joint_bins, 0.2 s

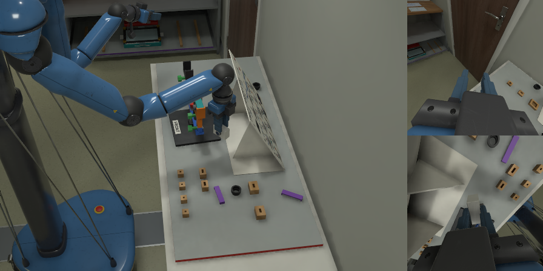R joints -14 34 72 0 -106 64, 613 -87 187, 1 0 -100, -77 -64 -1, 23. L joints 43 -10 127 0 -54 0, 423 531 285, 65 61 -45, 68 -73 0, 30. Torso joints 751. Base. Camera 378 -1317 1348, 10 71 -70, 99 -13 0

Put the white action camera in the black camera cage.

110 138 124 129 122 162 33 128 128 128 128 128 128 83 128 128 128 128
